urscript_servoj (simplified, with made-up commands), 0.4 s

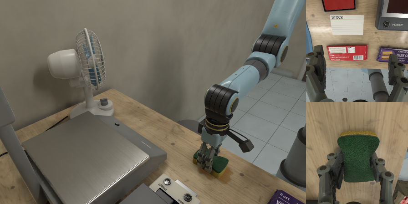R joints 26 -2 62 -2 -88 91, 511 -225 19, 0 -1 -100, -100 0 0, 44. L joints 49 0 53 0 -103 0, 616 241 196, 0 0 -100, 0 -100 0, 104. Torso joints 645. Camera 952 -29 536, -59 -59 -54, -70 72 -2
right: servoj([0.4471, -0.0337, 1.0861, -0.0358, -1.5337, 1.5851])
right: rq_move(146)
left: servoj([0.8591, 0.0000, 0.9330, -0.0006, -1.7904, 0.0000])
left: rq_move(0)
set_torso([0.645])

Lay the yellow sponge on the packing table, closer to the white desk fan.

right: servoj([0.3882, -0.1130, 1.1599, -0.1075, -1.5540, 1.6142])
right: rq_move(151)
left: servoj([0.8640, 0.0001, 0.9222, -0.0004, -1.7855, -0.0001])
